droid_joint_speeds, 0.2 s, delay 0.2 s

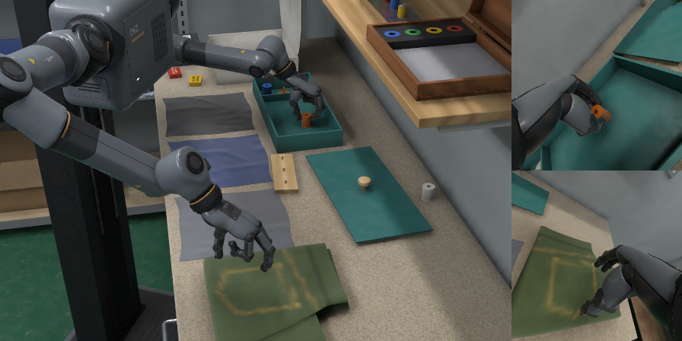R joints 40 106 -81 131 21 -30 84, 468 -348 925, 0 -1 -100, 100 1 0, 80, tips 17 -2 123, 28 95 125, 6 95 125, -13 40 67. L joints -33 35 4 125 19 -56 25, 388 421 840, 0 1 -100, -97 -23 0, 23, tips 17 -27 123, 25 -67 124, 6 -65 124, -13 -40 62. Torso joints 707. Base. Camera 869 -1372 1805, -29 80 -53, 95 32 -3

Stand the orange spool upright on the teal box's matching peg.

[0.00, 0.00, 0.00, 0.00, 0.00, 0.00, 0.00, 0.17, 0.000, 0.000, 0.000, 0.000, 0.000, 0.000, 0.000, 0.000, 0.000, 0.000, 0.000, 0.000, -0.04, 0.08, 0.13, 0.21, 0.12, -0.18, 0.02, 0.92, 0.000, 0.000, 0.000, 0.000, 0.000, 0.000, 0.000, 0.006, -0.003, 0.000, -0.003, -0.005, 0.000, 0.000, 0.000, 0.00]
